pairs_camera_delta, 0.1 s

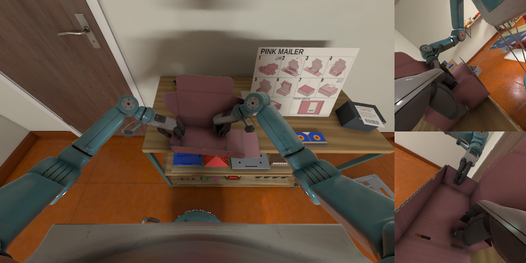R 102 13 621, 0 68 74, -92 -29 27, 0, tips 16 38 124, 20 51 124, 3 47 123. L -92 24 593, 28 56 78, -96 8 28, 18, tips 15 -29 123, 21 -62 125, 4 -63 125. Base. Head 0 56. Camera 1300, 0 -56 -83

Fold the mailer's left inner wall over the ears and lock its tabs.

R: position x=+0 y=+7 z=+6 rotation rx=-1.4 ry=+0.1 rz=-0.2 thumb thumb_x=+3 thumb_y=+30 thumb_z=-15 index index_x=+0 index_y=-18 index_z=-9 middle middle_x=+2 middle_y=-8 middle_z=-4 | L: position x=-1 y=+0 z=+3 rotation rx=+0.5 ry=-4.8 rz=+2.7 grip=-18 thumb thumb_x=+1 thumb_y=-8 thumb_z=-2 index index_x=+0 index_y=+9 index_z=-2 middle middle_x=+0 middle_y=+5 middle_z=-1 | base forward=+0 left=+0 turn_left=+0.0 | head pan=+0.1 tilt=-0.1
